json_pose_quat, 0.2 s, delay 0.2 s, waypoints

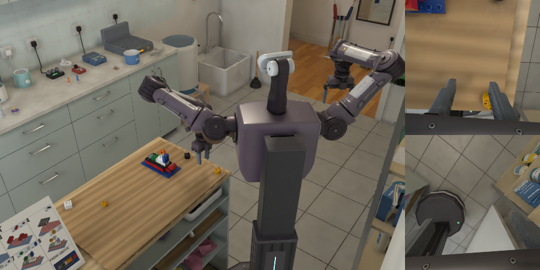R 422 -380 335, 0 0 -100, 0 -100 0, 110. L 327 265 88, 0 1 -100, 70 -71 -1, 46. Base. Camera -1190 322 1270, 82 -3 -56, -5 -100 -2
{"right": {"position": [0.422, -0.380, 0.335], "rotation": [0.000, 1.000, 0.001, -0.001], "gripper": 0.110}, "left": {"position": [0.327, 0.265, 0.088], "rotation": [0.004, -0.925, -0.381, 0.000], "gripper": 0.046}, "base": [0.000, 0.000, 0.000]}

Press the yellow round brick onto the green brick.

{"right": {"position": [0.422, -0.381, 0.335]}, "left": {"position": [0.316, 0.201, 0.073], "rotation": [0.000, -0.928, -0.373, 0.001]}}
